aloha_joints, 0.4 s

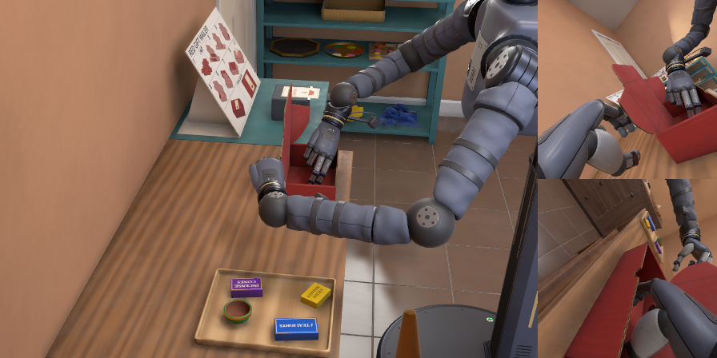R joints 37 40 -65 105 58 -43 -45, 476 -60 819, 38 4 -92, -1 100 4, 70, tips 14 4 125, 24 89 126, 6 89 126, -10 40 66, -22 39 60. L joints 31 37 -33 72 129 -62 -90, 563 148 911, 18 -69 -70, -19 68 -71, 26, tips 15 -26 124, 24 -67 125, 6 -67 125, -10 -41 66, -21 -39 60. Torso joints 734. Base. Camera 361 1552 1763, 13 -85 -51, -99 -15 0
[0.533, 0.642, -0.576, 1.255, 2.253, -1.075, -1.578, 0.28, 0.015, -0.026, 0.124, 0.024, -0.067, 0.125, 0.006, -0.067, 0.125, -0.010, -0.041, 0.066, -0.021, -0.039, 0.060, 0.649, 0.698, -1.140, 1.825, 1.018, -0.751, -0.780, 0.73, 0.014, 0.004, 0.125, 0.024, 0.089, 0.126, 0.006, 0.089, 0.126, -0.010, 0.040, 0.066, -0.022, 0.039, 0.060, 0.734, 0.000, 0.000, 0.000]

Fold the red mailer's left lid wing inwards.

[0.449, 0.680, -0.560, 1.392, 2.238, -1.006, -1.545, 0.27, 0.015, -0.026, 0.124, 0.024, -0.067, 0.125, 0.006, -0.067, 0.125, -0.010, -0.041, 0.066, -0.021, -0.039, 0.060, 0.644, 0.689, -1.151, 1.790, 1.033, -0.737, -0.809, 0.55, 0.015, 0.015, 0.124, 0.024, 0.083, 0.126, 0.006, 0.084, 0.124, -0.010, 0.040, 0.063, -0.021, 0.039, 0.058, 0.733, 0.000, 0.000, 0.000]
